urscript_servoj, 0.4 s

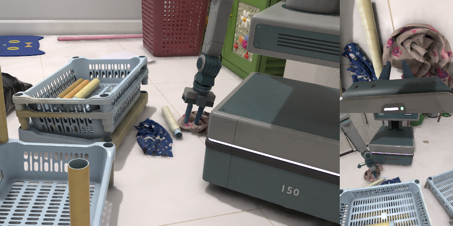R joints 39 96 12 93 6 -12 5, 425 -136 37, 16 12 -98, -76 -61 -20, 30. Torso joints 124. Camera -63 1146 672, 38 -83 -41, -90 -44 7
servoj([0.6843, 1.6709, 0.2145, 1.6276, 0.1036, -0.2033, 0.0816])
rq_move(185)
set_torso([0.124])

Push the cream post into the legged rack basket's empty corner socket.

servoj([0.6947, 1.7547, 0.2501, 1.5232, 0.0762, -0.1836, 0.0731])
rq_move(199)
